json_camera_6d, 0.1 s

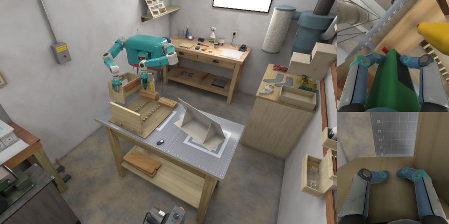R -486 -208 1843, -1 82 58, 24 56 -79, 21, tips 0 -17 121, 18 0 122, 0 18 123, -19 0 122. L -239 -284 1923, -3 78 62, 88 31 -36, 35, tips 0 25 121, 25 0 122, 0 -23 121, -23 0 121. Base. Camera 2123, 0 -77 -63
{"right": {"position": [-0.486, -0.208, 1.843], "rotation": [0.971, -0.133, 0.200, 0.240, 0.560, -0.793], "gripper": 0.021, "thumb": [0.000, -0.017, 0.121], "index": [0.018, 0.000, 0.122], "middle": [0.000, 0.018, 0.123], "ring": [-0.019, 0.000, 0.122]}, "left": {"position": [-0.239, -0.284, 1.923], "rotation": [0.475, -0.539, 0.696, 0.880, 0.314, -0.357], "gripper": 0.035, "thumb": [0.000, 0.025, 0.121], "index": [0.025, 0.000, 0.122], "middle": [0.000, -0.023, 0.121], "ring": [-0.023, 0.000, 0.121]}, "base": [0.000, 0.000, 0.000]}

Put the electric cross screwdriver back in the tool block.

{"right": {"position": [-0.486, -0.211, 1.842], "rotation": [0.971, -0.142, 0.192, 0.238, 0.569, -0.787], "gripper": 0.006, "thumb": [0.001, 0.014, 0.095], "index": [-0.022, -0.006, 0.079], "middle": [0.006, -0.013, 0.102], "ring": [0.016, -0.009, 0.096]}, "left": {"position": [-0.239, -0.285, 1.926], "rotation": [0.476, -0.538, 0.696, 0.879, 0.322, -0.352], "gripper": 0.020, "thumb": [0.000, -0.006, 0.102], "index": [-0.017, 0.000, 0.089], "middle": [0.000, 0.016, 0.090], "ring": [0.016, 0.000, 0.089]}, "base": [0.000, 0.000, 0.000]}
